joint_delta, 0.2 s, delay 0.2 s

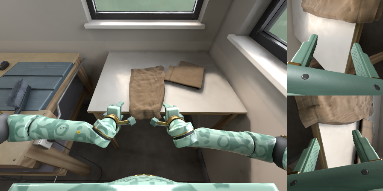R joints 38 38 -81 124 17 -94 17, 418 -111 112, 80 9 -60, 59 9 80, 59. L joints 57 39 -101 125 22 -95 31, 422 112 119, 80 -12 -58, -57 10 -81, 60. Torso joints 480. Base. Head 0 50. Camera 104 0 613, 64 0 -77, 0 -100 0

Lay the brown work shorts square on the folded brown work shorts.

R412446409342188565648500 L389423423341244493642500 B500500500
